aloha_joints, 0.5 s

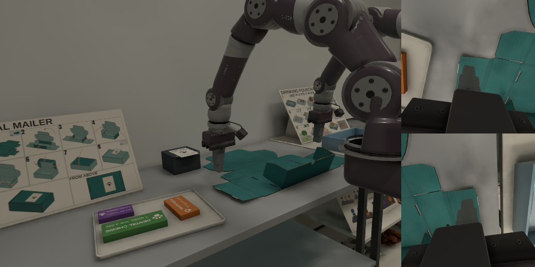R joints 8 30 33 79 3 31 -13, 516 -250 873, 12 1 -99, 4 -100 0, 0. L joints 10 32 24 90 3 27 -10, 495 262 871, 12 0 -99, 4 -100 0, 0. Torso joints 685. Base. Camera -199 715 1153, 85 -49 -20, -51 -86 -7
[0.176, 0.566, 0.420, 1.575, 0.044, 0.463, -0.169, 0.00, 0.145, 0.527, 0.575, 1.374, 0.045, 0.543, -0.219, 0.00, 0.685, 0.000, 0.000, 0.000]

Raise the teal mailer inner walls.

[0.281, 0.604, 0.491, 1.628, 0.011, 0.416, -0.246, 0.00, 0.248, 0.567, 0.639, 1.422, 0.002, 0.503, -0.286, 0.00, 0.686, 0.000, 0.000, 0.000]
